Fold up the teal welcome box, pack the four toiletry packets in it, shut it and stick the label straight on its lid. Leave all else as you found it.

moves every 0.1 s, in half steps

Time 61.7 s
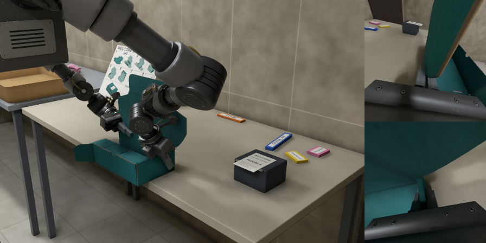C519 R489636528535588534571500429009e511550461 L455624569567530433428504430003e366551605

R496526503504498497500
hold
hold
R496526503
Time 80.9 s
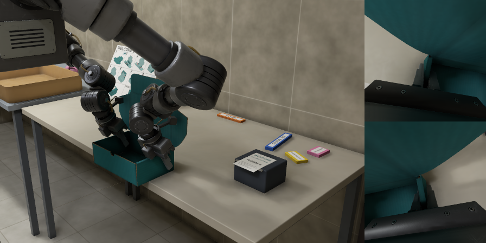C519 R489637528533588534571500430009e511550461 L448634569535586536571500429009e391548597

L504524497
L504528497
L502532498
L502534498
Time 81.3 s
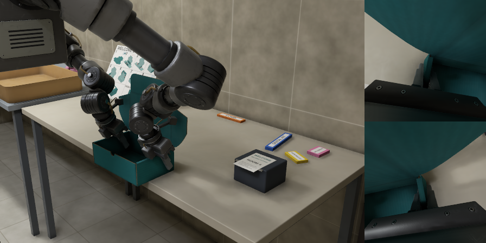C519 R489637528533588534571500430009e511550461 L448635569535586536571501429010e392548597

L502534498
hold
hold
L504526499503500495505
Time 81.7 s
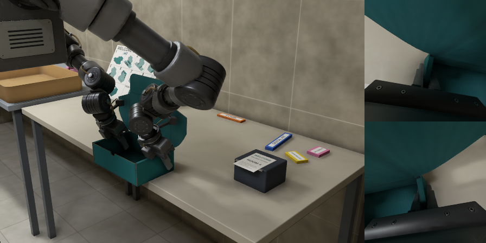C519 R489637528533588534571500429009e511550461 L448636569534588534571500429010e392548597

hold
hold
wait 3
R500502502505500495490 L502514500503500495490
R500494502 L500500500
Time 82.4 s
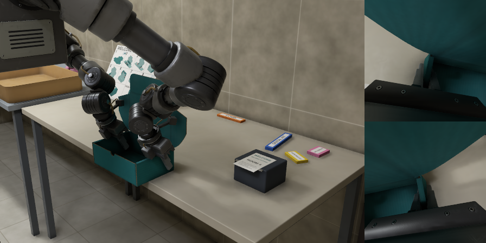C519 R489636528534588534571500429009e511550461 L448637569534588534571500429009e391548597

R501486504 L502490502
R505480509 L507480507
R512480516 L517478518500502500500
R522484529500502500500 L529484530
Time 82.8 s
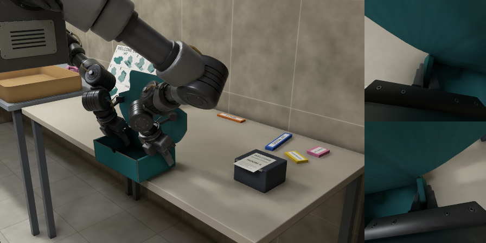C519 R490633530535587535571500429009e512550461 L450633571536586535570500429009e391547598

R534492542500504500500 L543492544500504502500
R542498551500504500500 L550498554500504500500
R546500554500504500500 L555500559500504500500
R543500550500504500500 L550500554500504500500
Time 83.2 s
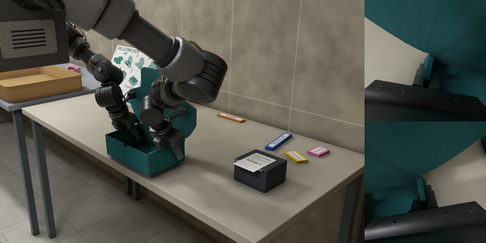C519 R499633540536587534569500427009e511547466 L459633582536587534568500427009e394541601

R527498535 L535498535
R512500514
L502500500
hold
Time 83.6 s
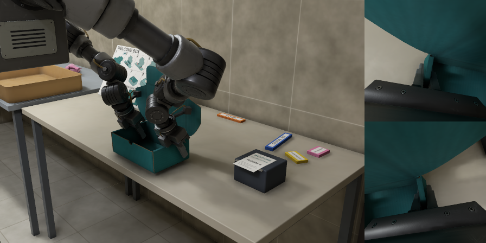C519 R501633543537587534568500427009e511546468 L462633585537586534568501426009e395539601

hold
B503500502
B512500507
B526500514
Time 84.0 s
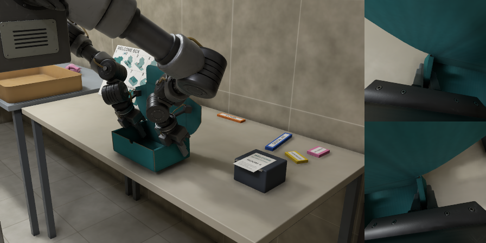C519 R502632546537586535569500428009e512546471 L463632587537586535569501427009e396539602

R501504504 B539501521
R501506508 L505508505 B550501528
L503506506 B558502531
B563502533
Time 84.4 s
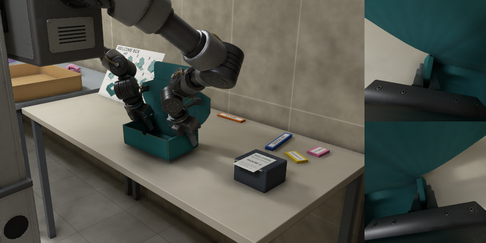C519 R512633572533587537575500433009e526546494 L469633610533586538574501433009e400539617

L498500498 B565502535
B563502534
B557502531
B549501526
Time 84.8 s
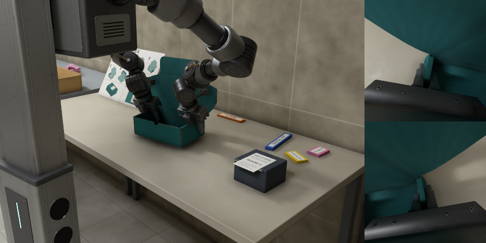C519 R519633602530587540581500441009e541546527 L473633636529587540580500441009e403539636

B540501520
R495496495 B527501515
L499496492 B513500507
hold
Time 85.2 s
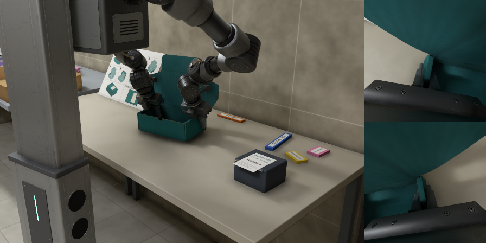C519 R522633614528587541583500444009e547546543 L474633646528587541583500444009e405539646

R497496492
R497498494
hold
hold
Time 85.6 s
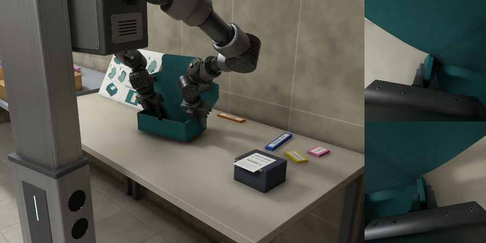C519 R522633613528587541583500444009e547546542 L474633645528586542582500443009e405539646

hold
hold
hold
R499506496 L499504494
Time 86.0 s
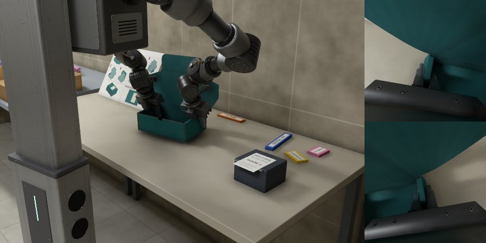C519 R521633613528587541583500444009e547546542 L474633645528586542582500443009e405539646

R499512494 L499512492
R499518490 L498518488
R497516490 L498516488
R497510492 L499510490500498500500
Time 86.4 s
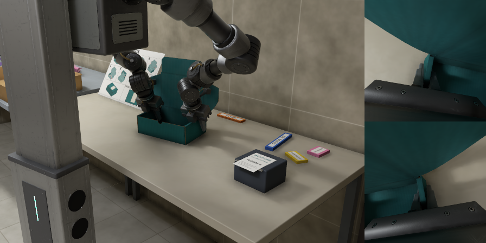C519 R521635611528587541583500444009e547547542 L473636643528587541583500444009e405541645

hold
hold
hold
R498502500502500498531 L500502500502500498531
hold
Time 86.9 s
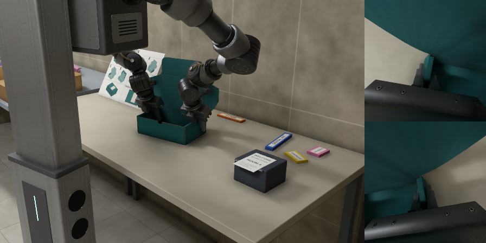C519 R521636611528587541583500444009e547547542 L473636643528587541583500444009e405541644

hold
R502502500502500500500
hold
hold
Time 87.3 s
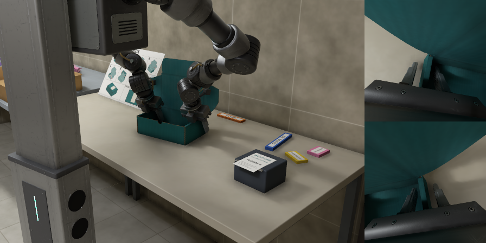C519 R521636611527587541583500444040e547547541 L473636643528587541583500444040e405541644

R500484498498502502500 L498484498496498501500
R497452492492506511500 L495452495484494504500
R500424486486508518500 L487422492477492505500
R510416474483508523500 L474412490475490508500
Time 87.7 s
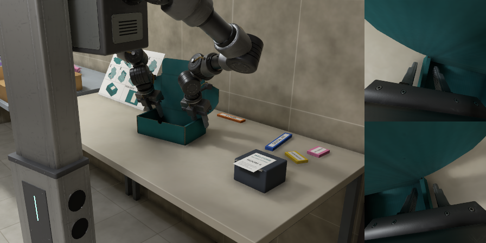C519 R520628610523590537581503442040e549546541 L473628642526590535584497446040e404538647

R527420460482500513500 L456414488477492509500
R545426449482486499500e545434502 L438424489481498511500
R564430440480472485500e555404506 L418434489484502512500e461436540
R580434436477464479500e559382506 L398446490482504517500e458416542
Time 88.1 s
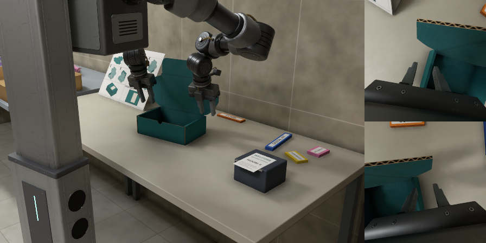C519 R528614601519594528585498448040e557534540 L462613639520595523586495449040e397529653

R592438434475462477500e556374498 L382458493480504519500e445414542
R600438439477462477500e551372491 L374466492479506521500e432424534
R607438444477462479500e546380479 L369472490477506521500e423436525
R610438452477462479500e538388472 L367474491475506524500e418448518
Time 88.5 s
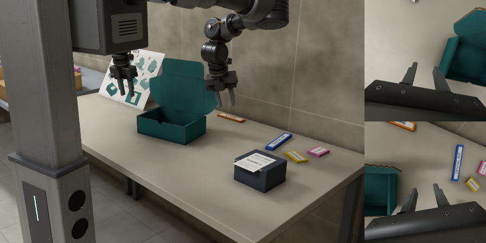C519 R546602590527594520594479473040e567511539 L439606638508599510584498446040e385515660

R613440456477464481500e533408461 L392480491480506519500e429464510
R612442462479466481500e531430451 L441488494
R614444466481468482500e528444443 L480496499495502505500
R617448469483470482500 L498500500498500502500
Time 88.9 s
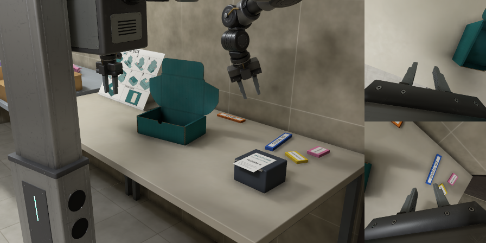C519 R567591582535592514594465499040e574496529 L425604636501600501583500444040e376510661

R617448471483470482500
R615446472481468480500
R590454477484474484500
R549474487
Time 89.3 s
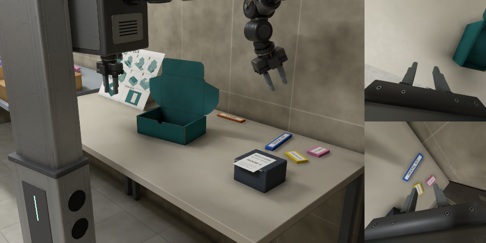C519 R589581577543590512587455521040e577489519 L425604636500600500583500444040e376510661

hold
hold
hold
hold
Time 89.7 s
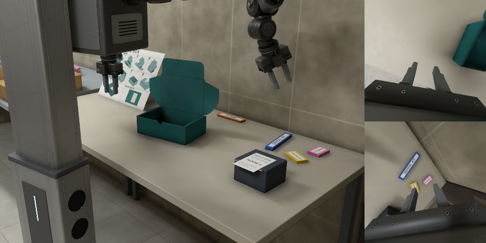C519 R591580576544589511586455523040e577489518 L425604637500600500583500444040e376510661

hold
hold
R500500498 L498498500
hold
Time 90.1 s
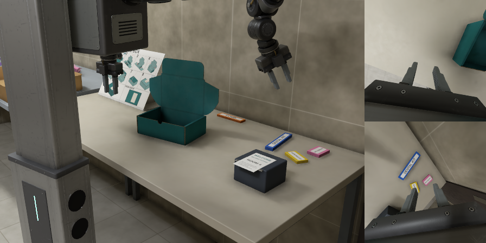C519 R591580576544589511586455523040e577489518 L425603636500600500583500444040e376510661

L500498500
hold
hold
B500500503
B500500514
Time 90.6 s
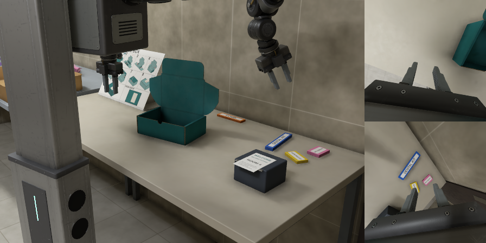C519 R591580576544589511586455523040e577489519 L425603636500600500583500444040e376510661

B500500530
R497498505500498500500 L496502501 B500500545
L494502503 B500500557
R495498505 L494502501 B500500567
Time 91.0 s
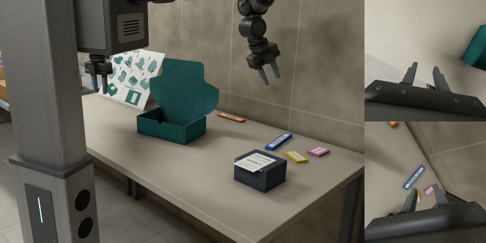C519 R582580596542589517583455534040e576489537 L411603636500600500589500454040e359510654

L496500501 B500500573
B500500575
B500500571
L500498498 B500500566
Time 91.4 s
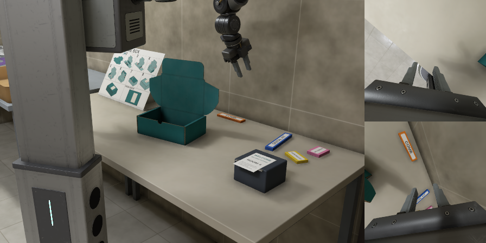C519 R561580629537589525573455551040e568489569 L385604631500600500597500474040e330510638

B500500557
B500500547
R502500498 L502500500 B500500531
L504500499 B500500516
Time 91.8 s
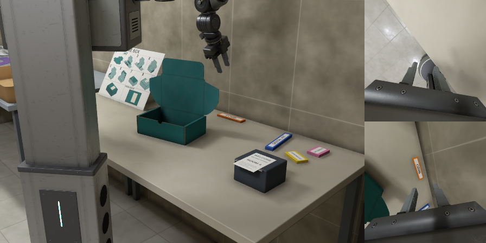C519 R544580647534589530565455561040e559489589 L369603624500600500599500488040e314510624

R505500495 L506500501
hold
hold
hold
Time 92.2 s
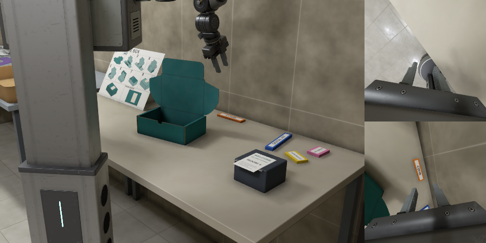C519 R544580648533589531565455561040e559489590 L369603624500600500599500489040e314510623

hold
hold
hold
hold
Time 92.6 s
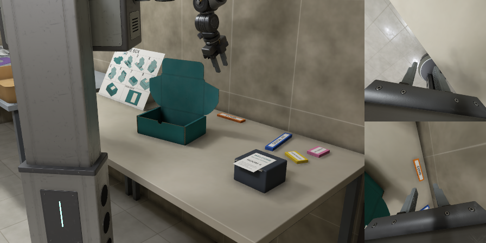C519 R543580648533589531565455561040e559489590 L369604624500600500599500489040e314510623

R512540510
R519578520
R526606527
R526606529
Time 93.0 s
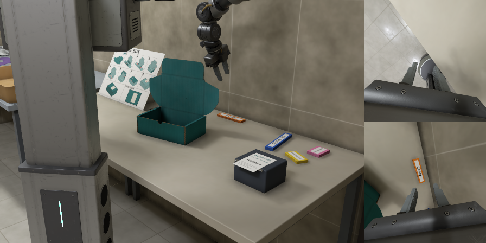C519 R546592651533589530565455561040e557496591 L369603624500600500599500489040e314510623

R528606528
R526604527
R526604527
R524598525
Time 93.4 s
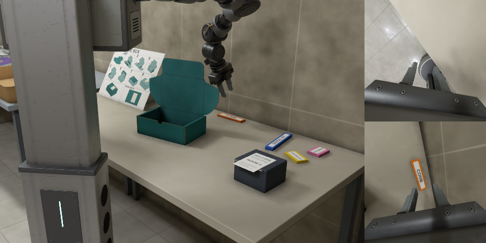C519 R552612656533589530565455561040e553509594 L369603624500600500599500489040e314510623

R517566518
R507530509
R500504502
hold
